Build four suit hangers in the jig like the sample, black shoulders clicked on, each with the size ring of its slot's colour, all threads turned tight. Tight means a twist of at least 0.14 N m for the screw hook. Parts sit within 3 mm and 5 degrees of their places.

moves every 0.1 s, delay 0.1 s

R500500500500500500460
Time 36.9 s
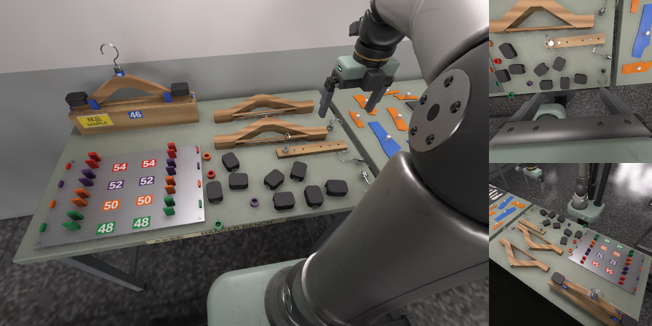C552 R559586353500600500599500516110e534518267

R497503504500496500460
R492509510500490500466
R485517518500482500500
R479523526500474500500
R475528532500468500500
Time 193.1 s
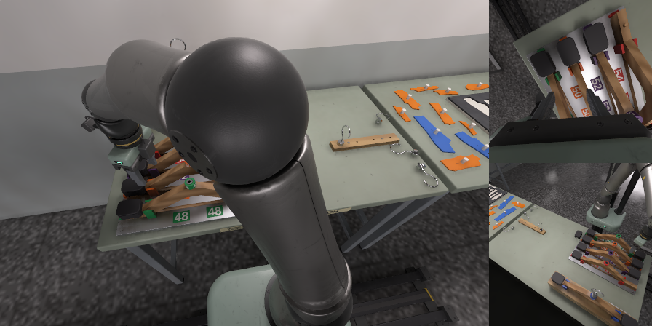C552 R437617337497600499524501597059e500525279

R537469535500520500500
R537471532499519500500
R538475531499519500500
R538481526499518500500
R538487522499517500500
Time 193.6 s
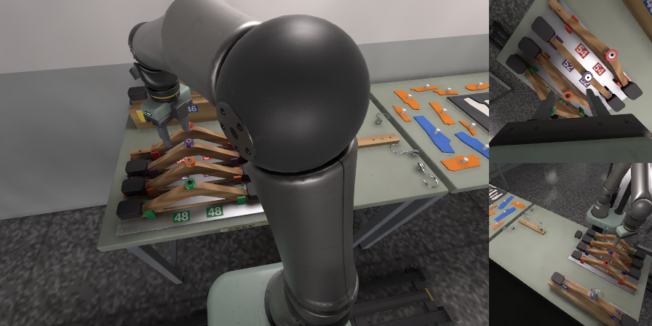C552 R457603354496600499557503582059e507523280

R539493518499516500500
R539498514500515500500
R538504510500515500500
R539509506499514499500
R539515502499513499500
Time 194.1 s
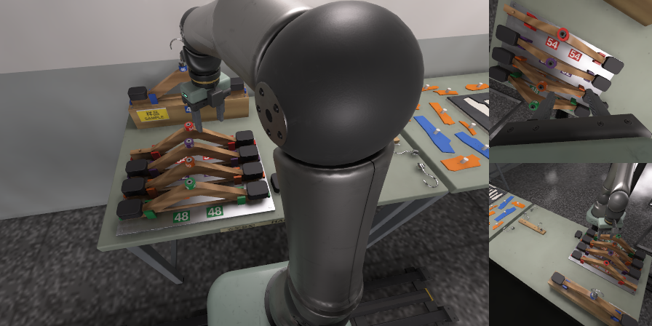C552 R479603361496600499578504562059e514522280

R540520499500513499500
R541526494500512499500
R541531491500511499500
R540536488500510499500
R540539485500510498500
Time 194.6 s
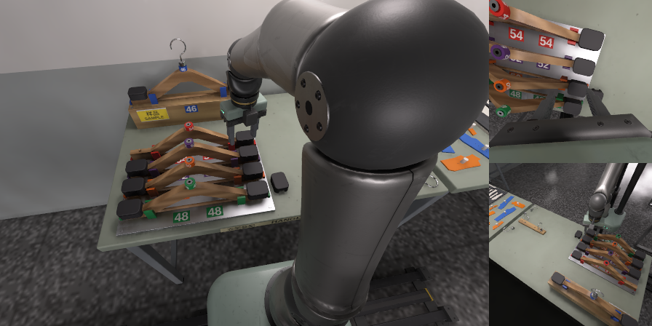C552 R501618357497600500590503543059e520520278

R541541483500510498500
R541541483500509498500
R539539484500509498500
R534536486500508499500
R526527489500506499500e493503511
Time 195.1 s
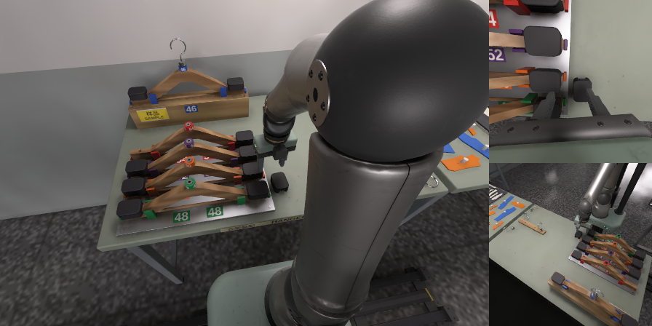C552 R522640349499600500596501527060e521521281

R518518493500504499500
R500503500500500499503
hold
hold
hold
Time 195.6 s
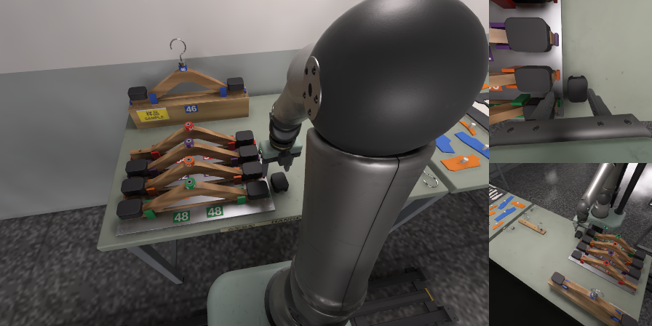C552 R523640349499600500596501526062e521521281

hold
R506498499500502500496
R511497497500504499500
R511504496
R507512496
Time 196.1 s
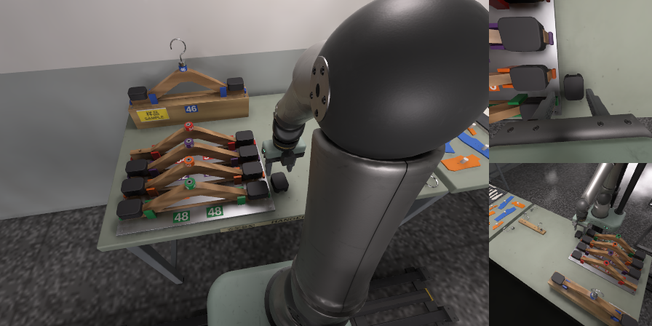C552 R526640348500600500597500523058e522521281

R504513497
R503509498
R501505499
hold
hold
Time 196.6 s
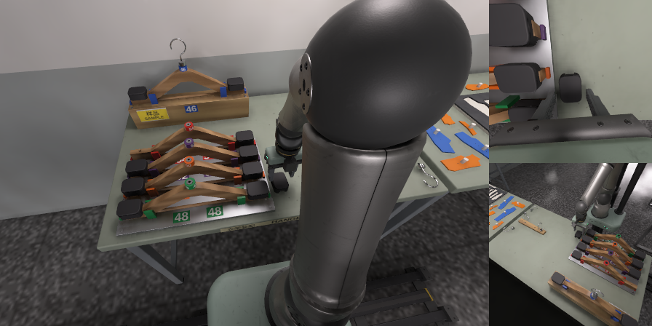C552 R527645346500600500597500523058e521521283

R500500500
R500501500
R500507500500501500500
R500513500
R500515500
R500514500500501500500
R500509500
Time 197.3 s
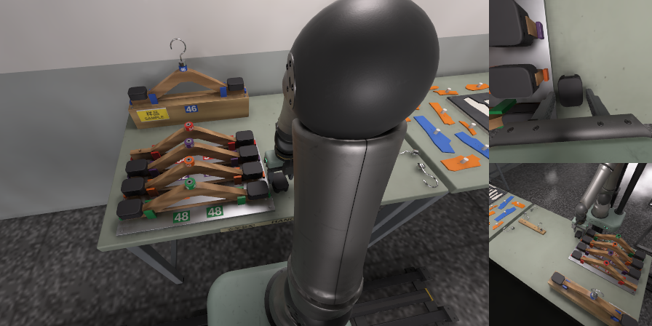C552 R527650347500600500598500522058e518523289

hold
hold
R500500500500500500460
R500500500500500500460
R500500500500500500460
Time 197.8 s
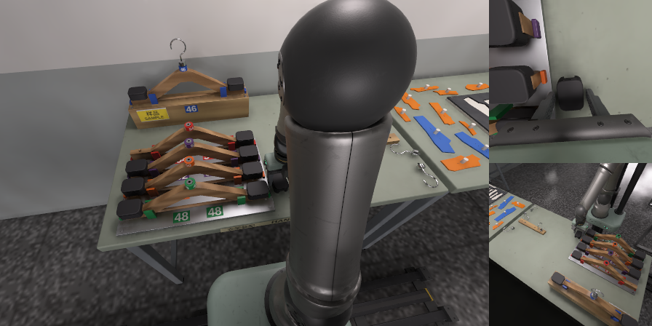C552 R527652347500600500598500521047e517523289

R500500500500500500490
R500500500500500500490
R500500500500500500490
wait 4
R500489500500499500500
R502478501499498500500
R508470505497494500500
R514466511494489499500
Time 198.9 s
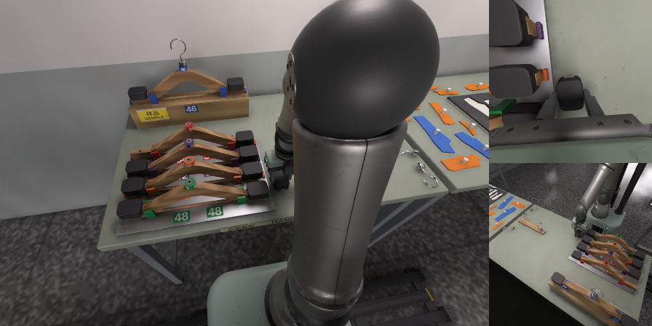C552 R528645347500600499597500524047e521522285

R518466514492485499500
R517469516492483499500
R506473516493484500500
R491476513496487501500
R474480510499489501500
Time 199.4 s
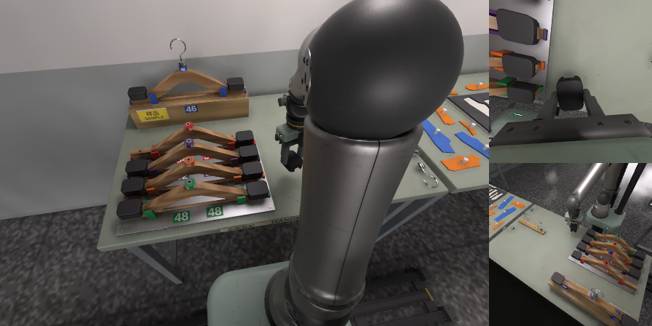C552 R534628355503599486587504550047e521522286

R461482508501491501500
R449481508502492501500
R443480508502492502500
R441480508502491502500
R442480509503491502500e485502499
